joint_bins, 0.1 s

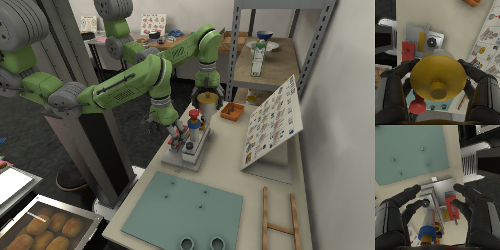R joints -16 -34 82 66 118 151 -33, 420 -102 184, 1 1 -100, -97 23 -1, 64, tips 18 -40 146, 18 40 147, -18 40 146, -18 -40 147. L joints -12 -8 71 55 109 160 -47, 507 110 218, 2 0 -100, 98 21 2, 70, tips 19 45 146, 18 -41 146, -18 -41 146, -18 45 146. Torso joints 782. Camera 682 -530 633, -31 72 -62, 93 35 -5

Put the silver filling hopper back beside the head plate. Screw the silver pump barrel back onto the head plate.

132 115 130 139 125 131 133 130 128 128 128 128 128 128 128 128 128 128 128 128 125 122 129 134 126 129 133 111 128 128 128 128 128 128 128 128 128 128 128 128 128
